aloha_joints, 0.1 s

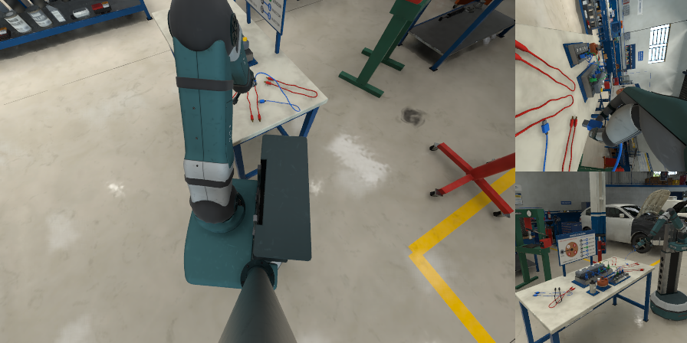R joints 92 29 119 -27 -46, 20 -602 1007, -45 -46 -76, 54 -82 18, 4, tips 15 34 124, 16 62 125, 7 45 63. Torso joints 673. Base. Head -86 66. Camera -56 113 1602, 3 -41 -91, -100 -8 0
[1.614, 0.507, 2.068, -0.477, -0.800, 0.04, 0.015, 0.034, 0.124, 0.016, 0.062, 0.125, 0.007, 0.045, 0.063, 0.673, 0.000, 0.000, 0.000, -1.493, 1.150]

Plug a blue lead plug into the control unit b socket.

[1.613, 0.508, 2.068, -0.477, -0.801, 0.00, 0.017, 0.046, 0.120, 0.017, 0.050, 0.121, 0.007, 0.045, 0.063, 0.673, 0.036, -0.001, -0.037, -1.493, 1.149]
